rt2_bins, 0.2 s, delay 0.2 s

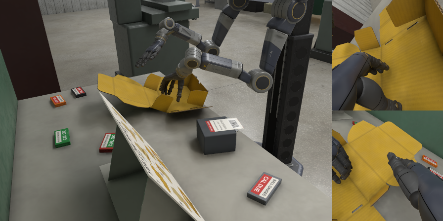R 563 -125 919, 0 31 -95, 90 41 14, 28, tips 55 104 74, 27 140 101, 4 153 102, -18 145 98, -40 123 85. L 531 59 831, 21 4 -98, -28 96 -3, 73, tips 15 -8 127, 21 -95 127, 4 -96 125, -13 -100 122, -28 -100 105. Base. Camera 837 1224 1380, -20 -87 -46, -97 25 -6

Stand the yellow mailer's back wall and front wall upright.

0 126 132 126 135 135 144 180 128 128 128 128 128 128 128 128 128 128 128 128 128 128 128 126 131 128 124 132 156 30 128 127 128 129 129 128 128 129 128 128 129 128 128 128 128 128 128 128
